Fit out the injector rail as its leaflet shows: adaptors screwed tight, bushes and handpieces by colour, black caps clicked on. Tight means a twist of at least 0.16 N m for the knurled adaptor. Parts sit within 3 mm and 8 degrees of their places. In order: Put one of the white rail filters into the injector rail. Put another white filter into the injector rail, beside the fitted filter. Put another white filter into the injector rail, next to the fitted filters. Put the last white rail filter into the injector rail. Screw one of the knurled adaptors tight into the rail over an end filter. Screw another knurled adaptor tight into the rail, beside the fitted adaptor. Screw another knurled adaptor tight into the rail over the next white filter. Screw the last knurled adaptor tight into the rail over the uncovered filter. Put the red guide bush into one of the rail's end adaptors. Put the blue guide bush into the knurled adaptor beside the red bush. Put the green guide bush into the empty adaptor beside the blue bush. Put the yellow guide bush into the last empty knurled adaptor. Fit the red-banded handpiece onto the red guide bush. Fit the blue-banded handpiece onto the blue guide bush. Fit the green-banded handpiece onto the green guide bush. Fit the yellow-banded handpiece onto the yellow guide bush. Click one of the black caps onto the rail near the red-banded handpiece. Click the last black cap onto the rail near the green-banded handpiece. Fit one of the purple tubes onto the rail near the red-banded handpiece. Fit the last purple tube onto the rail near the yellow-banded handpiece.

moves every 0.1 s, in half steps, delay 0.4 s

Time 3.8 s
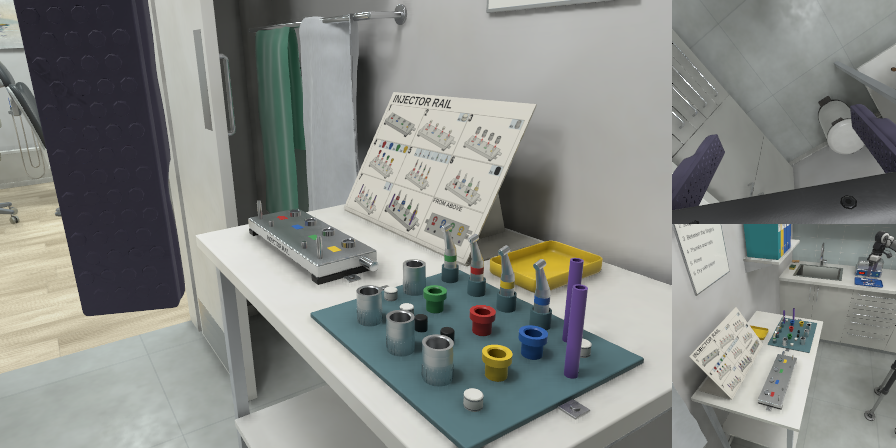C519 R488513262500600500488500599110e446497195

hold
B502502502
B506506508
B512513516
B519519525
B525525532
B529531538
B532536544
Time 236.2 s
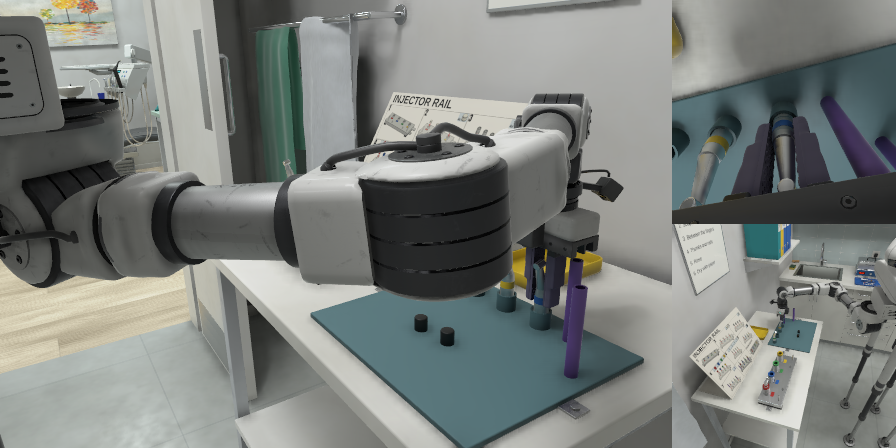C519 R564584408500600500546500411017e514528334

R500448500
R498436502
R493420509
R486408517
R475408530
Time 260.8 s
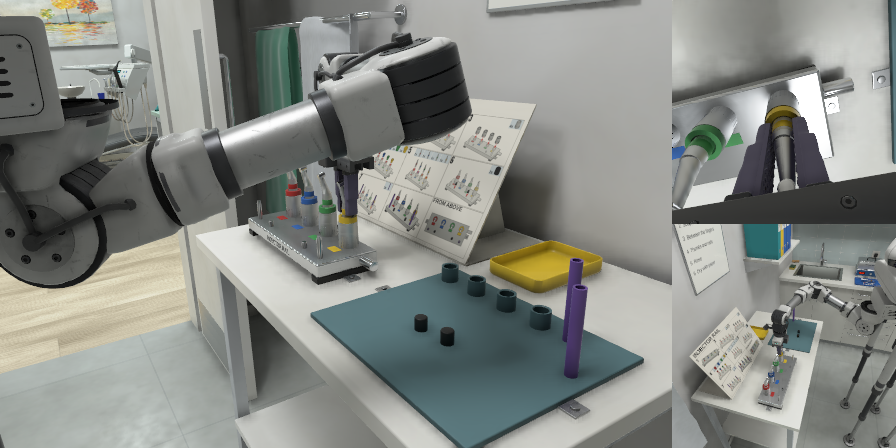C519 R502570474500600499546499411016e519512386

hold
hold
hold
R500496500
R500478500
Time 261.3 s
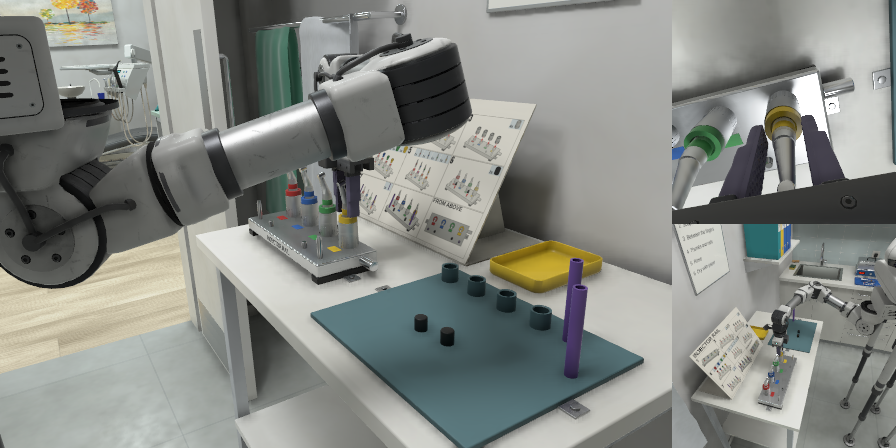C519 R502571474500600499546499411030e519513385

R500456500
R500428500
R502412498
R503420492
R506444479
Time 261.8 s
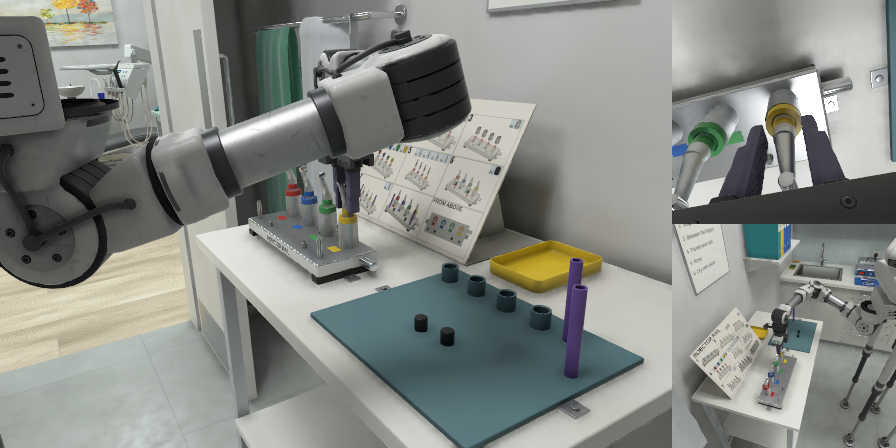C519 R502568474500600499546500411030e519512385

R517476450500498500500e504498451
R527504423
R532526409500498500500
R533536405500496500500
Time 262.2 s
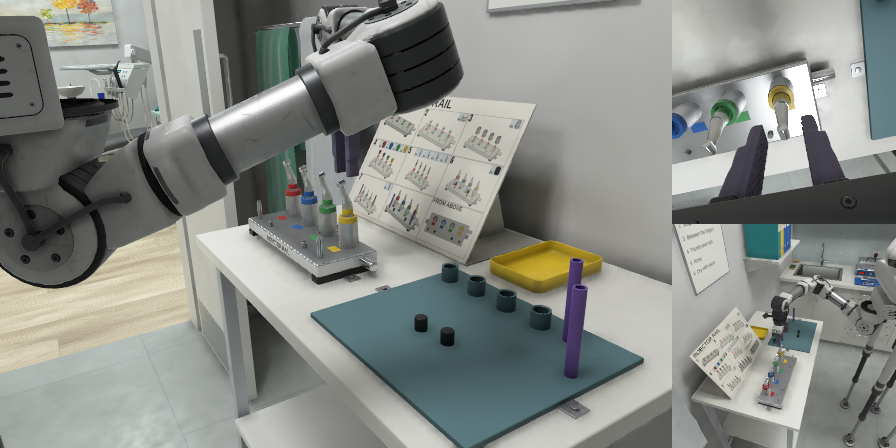C519 R503551472500600500546500411030e516504385

R533540403
R533540405498498502500
R533540405498496502500
R531542405
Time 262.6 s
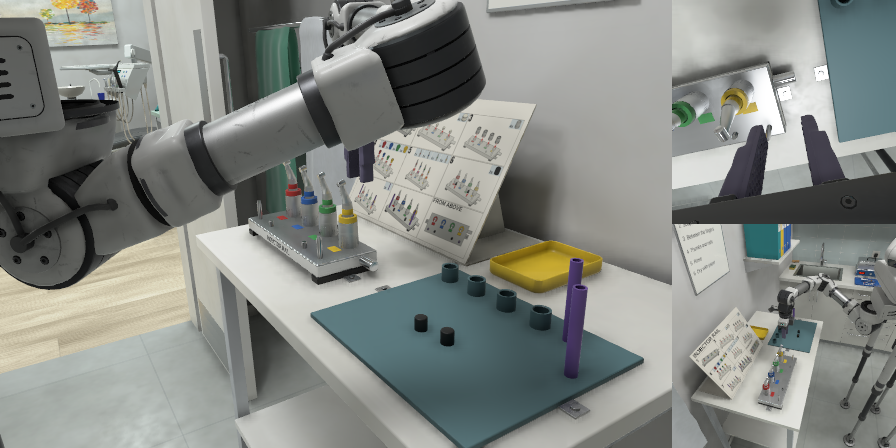C519 R508553456500600500548500412030e517505370

R531544405500498500500e477540408
R532548409500498500500
R530556413498496500500
R527562421
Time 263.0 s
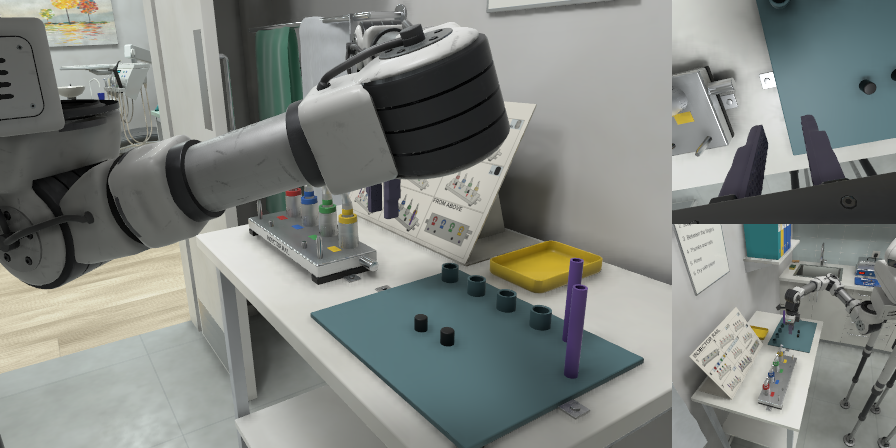C519 R515562435499600500550500413030e516511349

R519564442
R511558465
R505540486500498498500
R502524496
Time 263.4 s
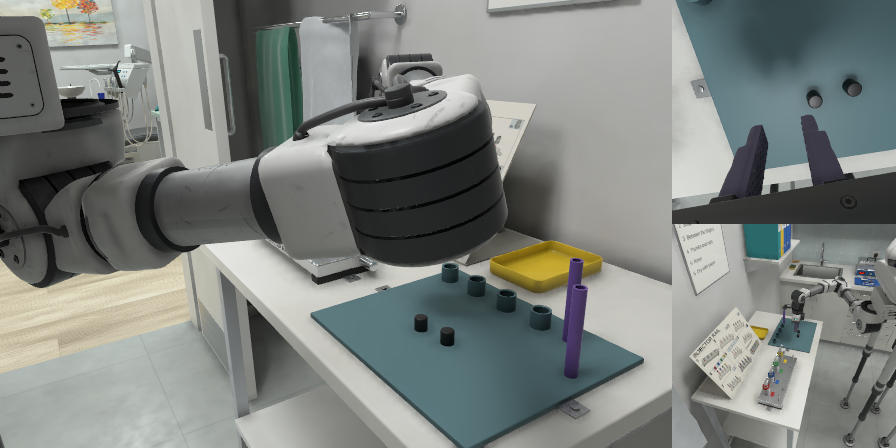C519 R522573416499600500552500414030e511520330

R500510500500500500500
hold
hold
R500514500
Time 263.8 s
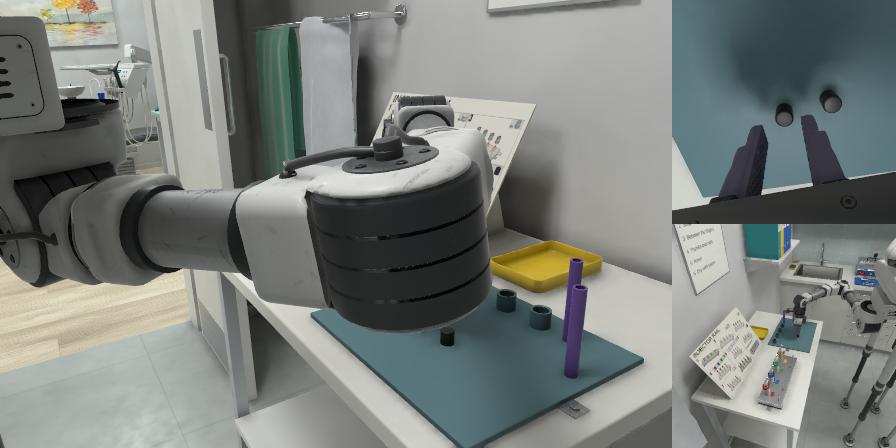C519 R524583410500600499552500415030e507526322

R502530500
R500536500
R500532500
R500518500
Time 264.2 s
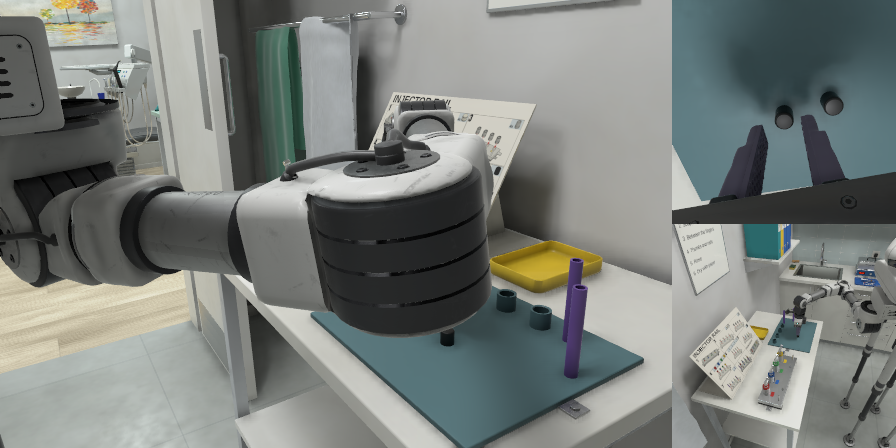C519 R524584410500600499552500415030e507527322

R500506500
hold
R500500500500500500479
hold
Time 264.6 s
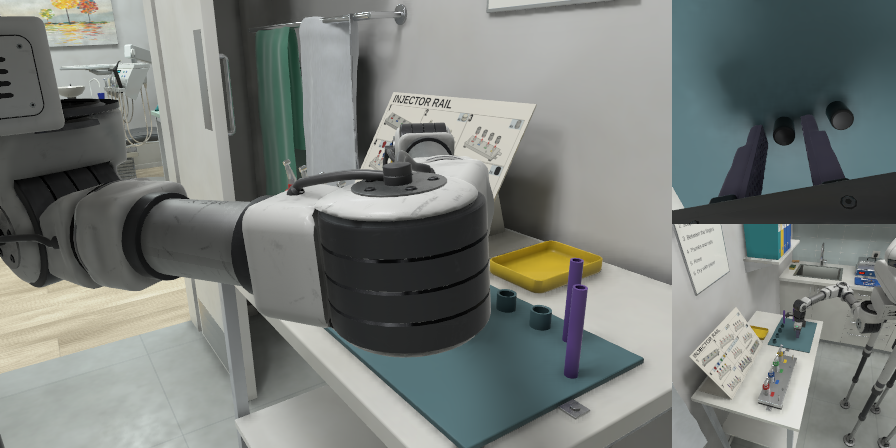C519 R524591410499600499552500415030e507530322

hold
hold
hold
hold
R500496500
